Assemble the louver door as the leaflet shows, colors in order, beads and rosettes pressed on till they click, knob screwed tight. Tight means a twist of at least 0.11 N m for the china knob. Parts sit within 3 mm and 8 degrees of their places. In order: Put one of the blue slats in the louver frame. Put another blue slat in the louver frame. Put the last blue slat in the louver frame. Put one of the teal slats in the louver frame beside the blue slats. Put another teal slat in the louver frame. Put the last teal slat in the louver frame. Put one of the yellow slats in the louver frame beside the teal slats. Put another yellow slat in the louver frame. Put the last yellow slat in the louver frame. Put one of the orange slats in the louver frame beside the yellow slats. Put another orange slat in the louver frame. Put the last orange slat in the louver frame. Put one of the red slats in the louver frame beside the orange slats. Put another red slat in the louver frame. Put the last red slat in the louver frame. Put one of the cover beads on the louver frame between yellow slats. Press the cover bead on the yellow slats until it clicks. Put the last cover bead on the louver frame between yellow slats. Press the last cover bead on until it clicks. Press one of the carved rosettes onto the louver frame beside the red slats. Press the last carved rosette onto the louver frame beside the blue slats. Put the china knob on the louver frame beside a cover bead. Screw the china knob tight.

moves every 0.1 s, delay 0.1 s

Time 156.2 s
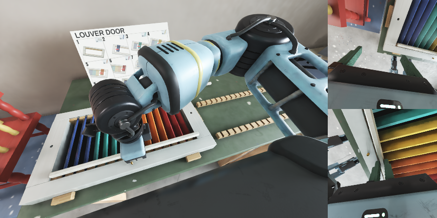C550 R482586280503600499473502596012e547521315 L401555258500600500596500527110e360526198

R495501498
R494500498
R494499499
R501500500
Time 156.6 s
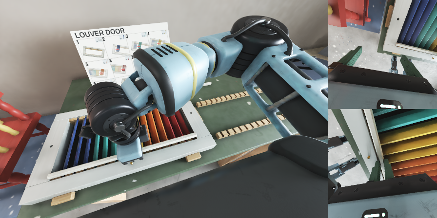C550 R480587280504600499473502596012e546521315 L401555259500600500596500527110e360526198

hold
R501500500
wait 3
R499500500
R498501499
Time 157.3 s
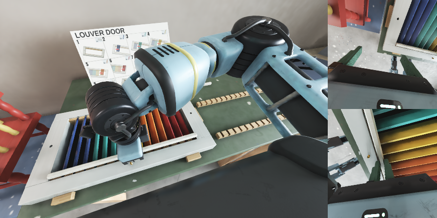C550 R480587280503600499473502596012e546521315 L401555259500600500596500527110e360526198

R499502499500500501500
R500503499
R501503499500500501500
R501502499500500501500
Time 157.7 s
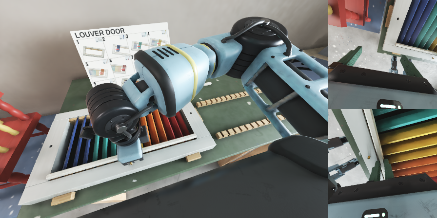C550 R480588279502600499474501596012e546522315 L401555259500600500596500527110e360526198

R501501498
R501500498500500500510
R501500499500500500509
hold
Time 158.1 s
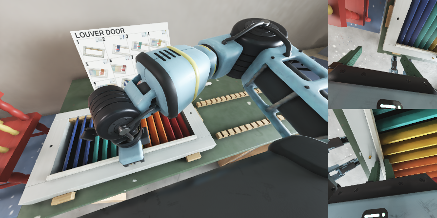C550 R480588279502600499474502596022e546522315 L401555259500600500596500527110e360526198

hold
hold
R500496500
R500491500
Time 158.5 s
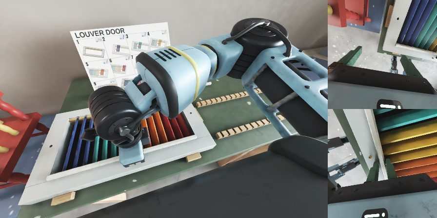C550 R481587279502600499473501596021e547522315 L401555259500600500596500527110e360526198

R500491501
R500493501
hold
R500499500
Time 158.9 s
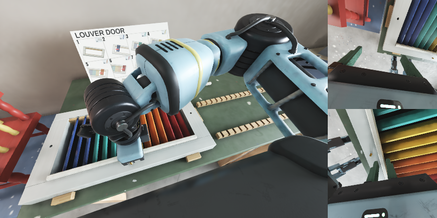C550 R481584279501600499473501596021e547520315 L401555259500600500596500527110e360526198

R500500500500500500479
hold
hold
hold
